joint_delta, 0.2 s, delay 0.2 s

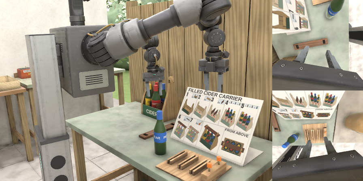R joints 122 44 -122 108 -75 18 126, 499 -351 340, 0 -1 -100, 41 -91 1, 42. L joints 102 9 -108 109 -64 6 -92, 447 31 246, -3 -12 -99, -98 21 0, 58. Torso joints 775. Camera -253 -1112 592, 44 86 -23, 88 -47 -5

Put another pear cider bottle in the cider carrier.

R501500500500499501500500 L465418542491559468562500
